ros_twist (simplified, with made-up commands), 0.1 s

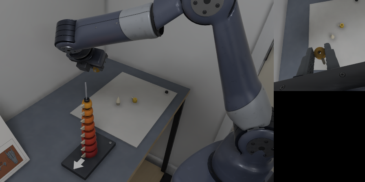R 549 203 244, 40 -52 -75, -80 -60 -1, 23. Base. Camera -69 516 661, 62 -51 -60, -58 -81 8

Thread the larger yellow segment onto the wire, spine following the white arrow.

twist: {linear: {x: -0.147, y: 0.105, z: 0.166}, angular: {x: 0.01, y: -0.03, z: -0.32}}
gripper: {position: 0.001}
cmd_vel: {linear: {x: 0.000, y: 0.000}, angular: {z: 0.00}}
